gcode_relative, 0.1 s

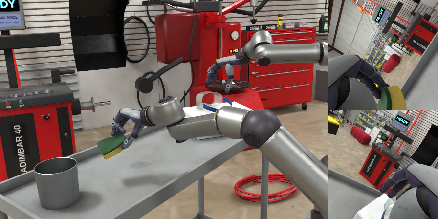R 436 -451 1231, 32 -6 -95, 77 -57 29, 84, tips 16 1 137, 27 101 138, 6 102 138, -16 102 134. L 740 -79 1118, 60 0 -80, -64 59 -48, 43, tips 16 -17 137, 25 -77 139, 5 -76 138, -11 -30 86. Camera 316 987 1509, 23 -94 -25, -97 -23 -5

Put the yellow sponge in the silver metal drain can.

T1 G91 G1 X0.0 Y0.0 Z0.0 A0.0 B0.0 C0.0 S83.7
T2 G91 G1 X7.7 Y13.7 Z11.0 A-3.3 B-0.2 C2.4 S27.8
